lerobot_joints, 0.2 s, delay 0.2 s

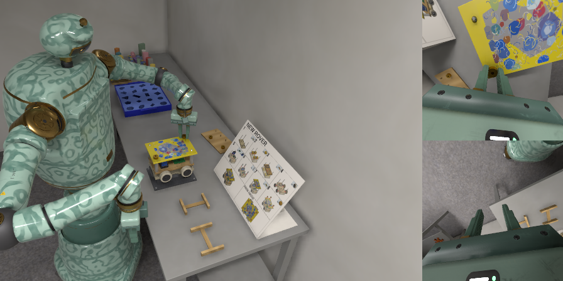R joints 47 75 -42 122 120 -118 66, 373 -369 222, 1 0 -100, -26 97 0, 42. L joints 61 45 -62 115 113 -126 -164, 418 207 178, 0 -1 -100, -100 0 0, 19. Torso joints 366. Base. Camera 619 -929 1008, -5 80 -59, 99 11 6
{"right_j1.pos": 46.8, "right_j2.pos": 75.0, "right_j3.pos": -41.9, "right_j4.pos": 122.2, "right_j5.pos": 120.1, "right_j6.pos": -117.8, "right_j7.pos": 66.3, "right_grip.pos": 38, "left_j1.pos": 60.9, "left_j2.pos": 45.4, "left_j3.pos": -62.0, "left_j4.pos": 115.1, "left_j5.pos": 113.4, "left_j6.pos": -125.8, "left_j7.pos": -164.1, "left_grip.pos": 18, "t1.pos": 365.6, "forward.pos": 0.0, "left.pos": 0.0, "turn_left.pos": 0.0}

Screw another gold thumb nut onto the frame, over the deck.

{"right_j1.pos": 46.9, "right_j2.pos": 74.9, "right_j3.pos": -41.9, "right_j4.pos": 122.2, "right_j5.pos": 120.1, "right_j6.pos": -117.9, "right_j7.pos": 66.4, "right_grip.pos": 38, "left_j1.pos": 60.7, "left_j2.pos": 45.4, "left_j3.pos": -61.9, "left_j4.pos": 115.0, "left_j5.pos": 113.4, "left_j6.pos": -125.9, "left_j7.pos": -165.1, "left_grip.pos": 28, "t1.pos": 365.6, "forward.pos": 0.0, "left.pos": 0.1, "turn_left.pos": 0.0}
